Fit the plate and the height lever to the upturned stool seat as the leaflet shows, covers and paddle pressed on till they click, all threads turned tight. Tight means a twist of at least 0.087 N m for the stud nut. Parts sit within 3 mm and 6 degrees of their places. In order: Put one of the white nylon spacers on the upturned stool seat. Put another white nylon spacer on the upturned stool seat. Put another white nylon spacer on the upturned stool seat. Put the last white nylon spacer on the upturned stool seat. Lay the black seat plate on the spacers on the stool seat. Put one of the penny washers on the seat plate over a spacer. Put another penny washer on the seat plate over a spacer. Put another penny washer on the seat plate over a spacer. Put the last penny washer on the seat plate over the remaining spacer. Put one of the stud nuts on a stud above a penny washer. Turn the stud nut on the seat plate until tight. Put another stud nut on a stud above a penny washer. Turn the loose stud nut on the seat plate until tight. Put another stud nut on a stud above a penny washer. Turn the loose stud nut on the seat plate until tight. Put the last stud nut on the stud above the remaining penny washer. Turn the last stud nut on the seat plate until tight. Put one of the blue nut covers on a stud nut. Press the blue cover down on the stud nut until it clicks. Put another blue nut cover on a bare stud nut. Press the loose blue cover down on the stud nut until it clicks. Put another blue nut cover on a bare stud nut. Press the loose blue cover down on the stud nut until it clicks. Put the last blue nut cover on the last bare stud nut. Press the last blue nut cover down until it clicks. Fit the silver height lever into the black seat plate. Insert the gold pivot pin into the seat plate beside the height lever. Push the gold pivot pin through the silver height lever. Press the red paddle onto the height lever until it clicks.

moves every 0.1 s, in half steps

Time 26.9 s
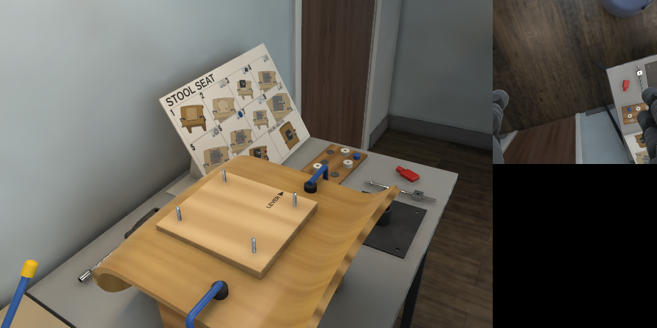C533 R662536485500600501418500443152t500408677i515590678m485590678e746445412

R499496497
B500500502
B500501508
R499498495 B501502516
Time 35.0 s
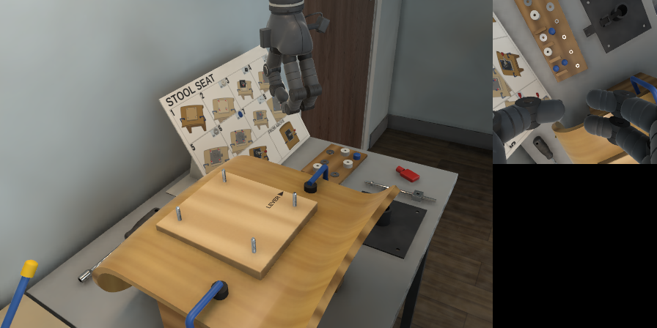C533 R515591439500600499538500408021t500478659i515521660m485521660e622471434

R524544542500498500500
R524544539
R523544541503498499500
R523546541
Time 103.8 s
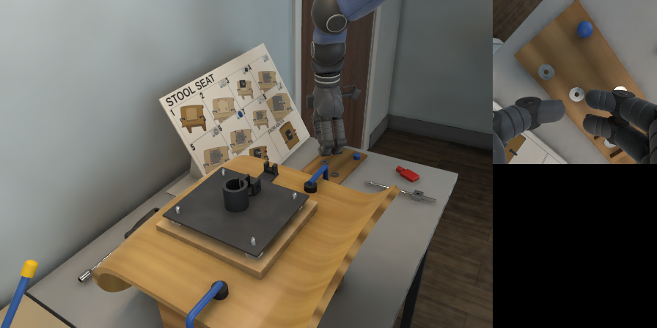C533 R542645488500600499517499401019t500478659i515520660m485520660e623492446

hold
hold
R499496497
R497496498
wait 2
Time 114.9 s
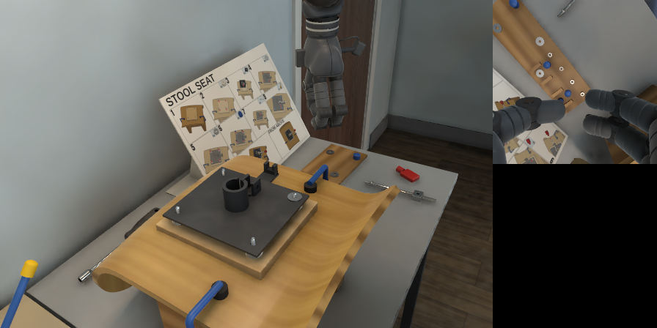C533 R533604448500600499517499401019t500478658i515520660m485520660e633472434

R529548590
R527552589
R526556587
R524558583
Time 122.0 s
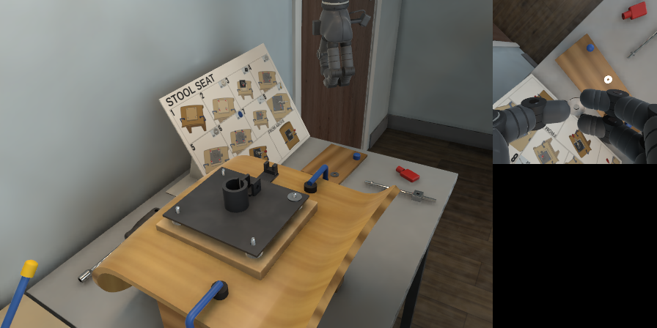C533 R546601494500600501517501401008t500483658i515515660m485514660e632470433

R471430421
R467444412
R466456407
R464464403
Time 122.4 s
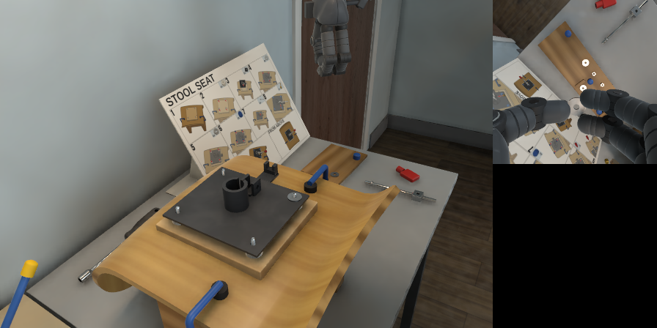C533 R539588476500600501517501401008t500483658i515515660m485514660e634463427

R465472401
R464480398e500524521
R462482397e498538531
R461486399e484526523
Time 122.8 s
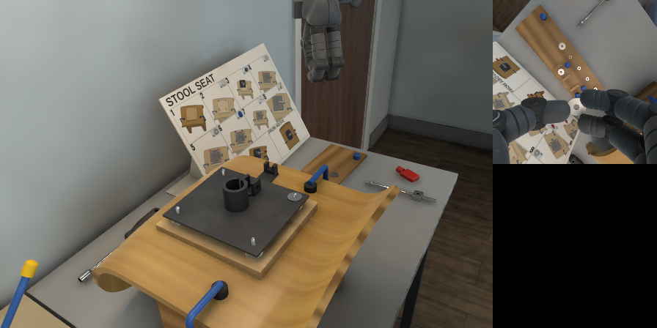C533 R532583457500600501517501401008t500483658i515515660m485514660e635465429

R464490398
R463492396
R460494396
R460498396
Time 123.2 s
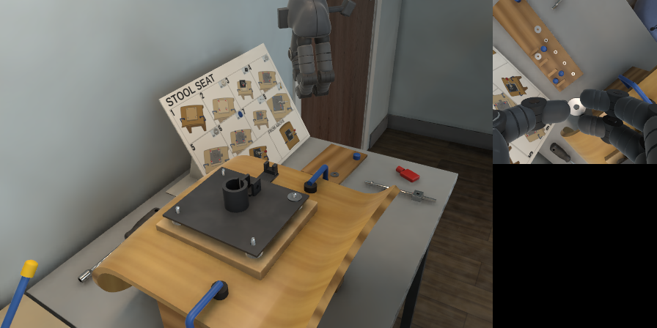C533 R522581433500600501517501401008t500483658i515515660m485514660e630466430

R464500398e452494500
R464500398e447490495
R464498398
R463500396
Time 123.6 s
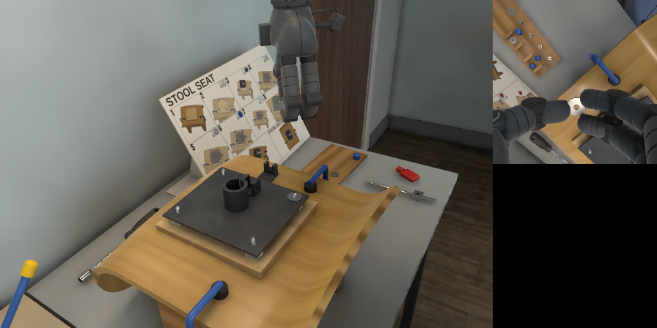C533 R514582411500600501517501401008t500483658i515515660m485514660e619464429

R462500397
R464500398
R464502398t500503499i500496498m500496498
R464502398e425502489
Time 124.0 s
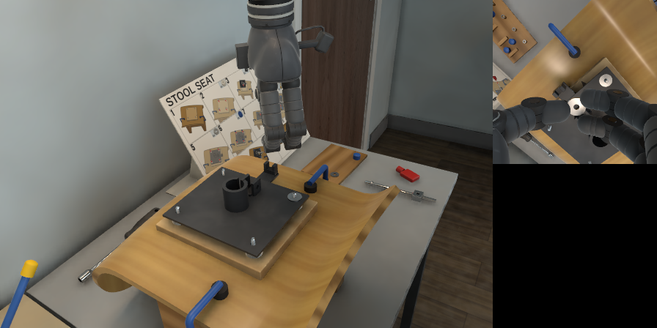C533 R505582389500600501517501401008t500483659i515514660m485514660e604465429

R463504396
R465504397
R464508398e415510483
R465512401e413514482
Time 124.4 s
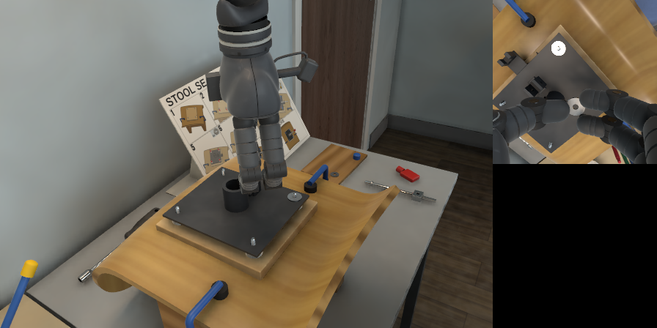C533 R497584367500600501517501401008t500483659i515514660m485513660e585463423

R469522413e419514481
R478540441e436520491
R490552469e454530504
R501548491
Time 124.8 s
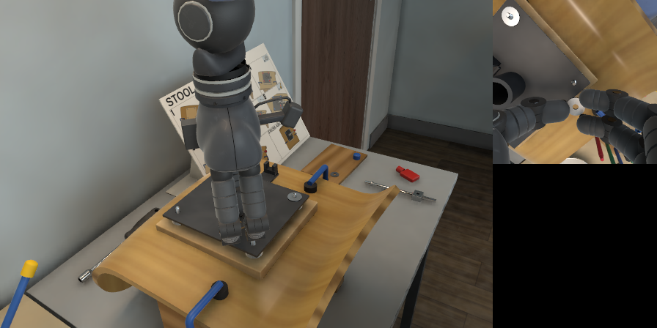C533 R492592354501600500516500401008t500483659i515514660m485513660e571465419

R503536499
R503516499
hold
hold
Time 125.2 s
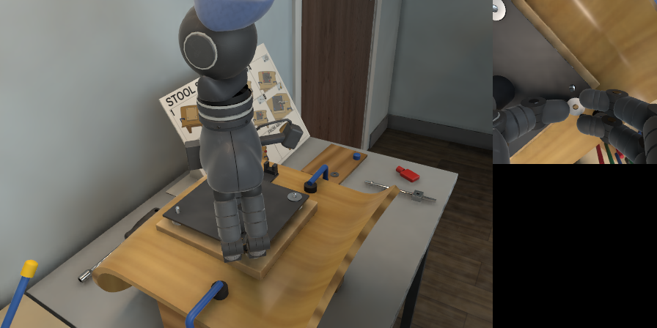C533 R492597354500600499517499401008t500483659i515514660m485513660e569468420

hold
hold
hold
R503498499
R505498499
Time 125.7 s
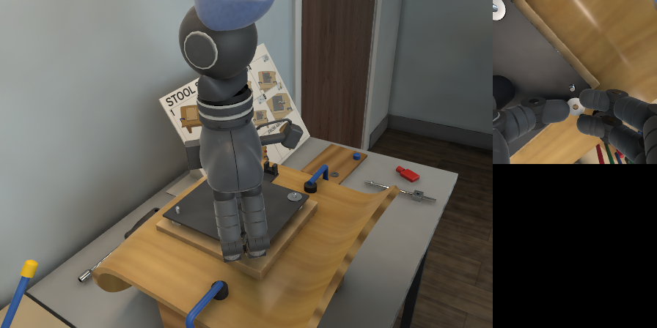C533 R492597354500600499516499401008t500483659i515514660m485513660e569468421

hold
hold
R511498504
R520500509
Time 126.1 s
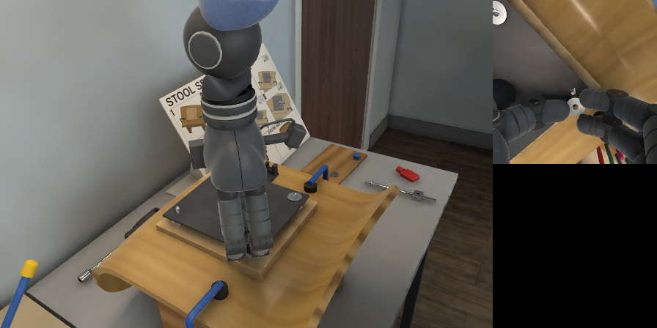C533 R493597355500600499516499401008t500483659i515514660m485513660e570468421

R523500508
R518500505
R511502502
R504502500
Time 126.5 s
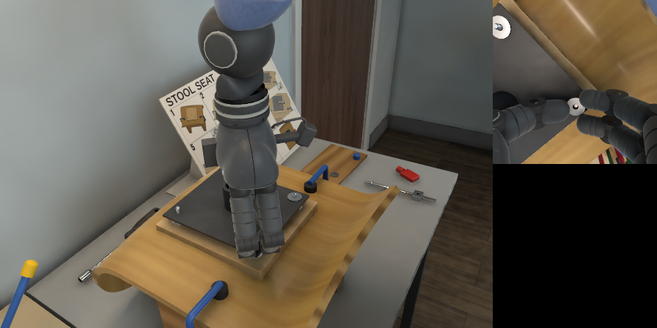C533 R496598356500600499516499401008t500483659i515514660m485513660e572470424

R501502498
R501502498
R504504498
R504506498
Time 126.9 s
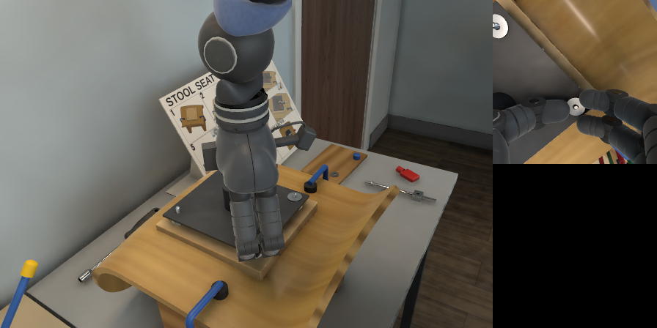C533 R496600356500600499516499401008t500483659i515514660m485513660e572470424

R503506499
R501504498
hold
hold
hold
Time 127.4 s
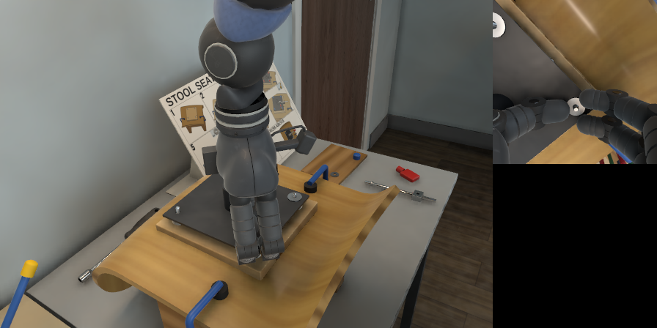C533 R496601356500600500516500401008t500483659i515514660m485513660e571471424

R503498499t500502499i500499500m500499500
Rt500500501i500499500m500499500
Rt500498500i500502500m500502500
Rt500496500i500503500m500503500
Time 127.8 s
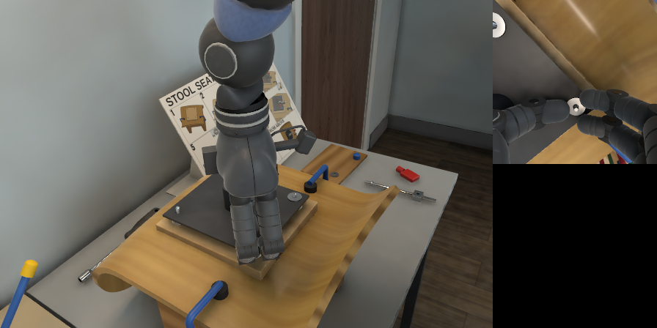C533 R496601356500600500516500401009t500483659i515515660m485514660e571471424

Rt500495500i500505500m500505500
R503496499t500495500
Rt500495501i500503500m500503500
hold
hold
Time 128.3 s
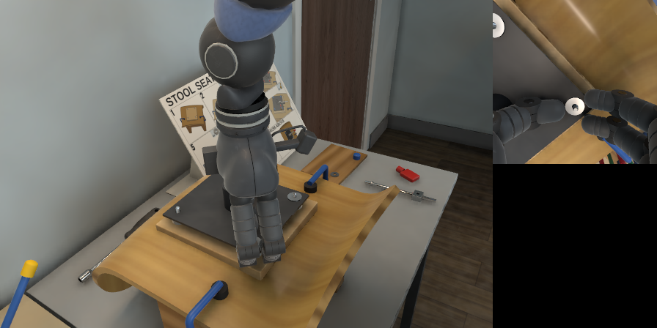C533 R496600356500600500516500401019t500477659i515520660m485519660e571471424

Rt500497501
R503488499t500497500
R503470499
R504452505t500499500m500501500
R507442511500498500500t500502500
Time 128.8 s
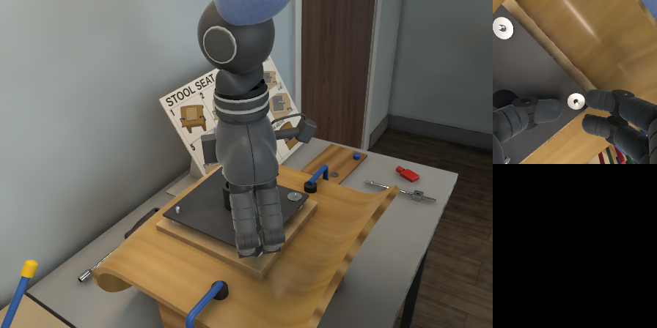C533 R496595357500600500516500401022t500475659i515520660m485519660e574469424

R518448533t500503500e551484508
R530466564500498500500e573486514
R540482587500498500500e586500526
R545490598500498500500
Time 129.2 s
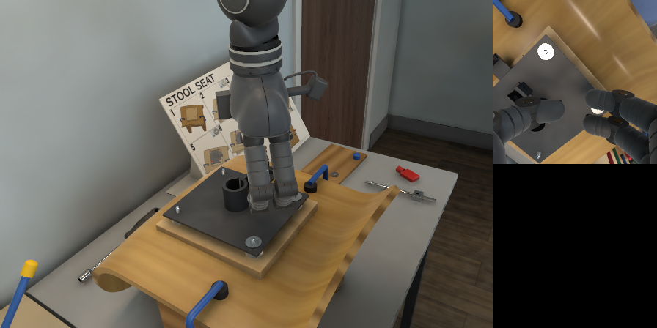C533 R502588369499600499518499402020t500478659i515520660m485520660e590466427

R544492599503496499500
R544494599
R546494600503498499500
R546494600503498499500e579496504
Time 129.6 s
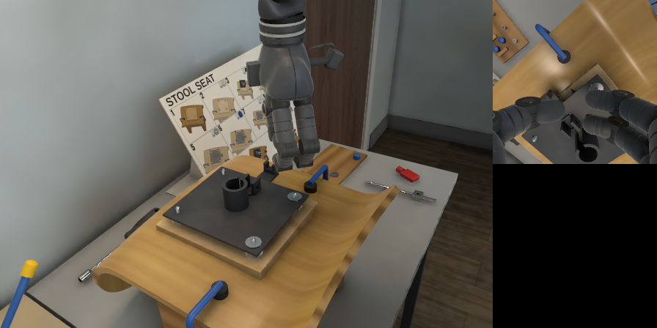C533 R511587391499600499520499402019t500478659i515520660m485520660e609469432

R546494600503496499500e571490497
R546496600e566490494
R543496601503498499500
R545498602503498499500
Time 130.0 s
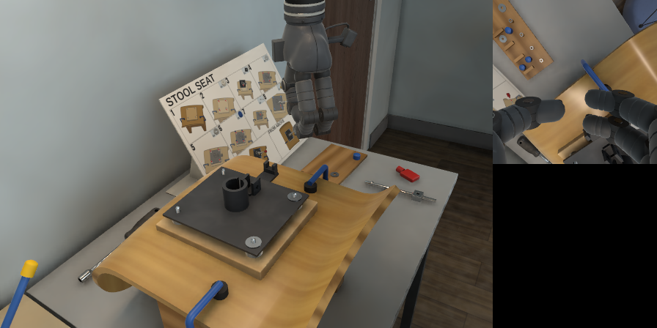C533 R520587413500600499522499403019t500478659i515520660m485520660e625467431

R546498600503496499500
R545502598
R544504599503498499500
R543508598503498499500
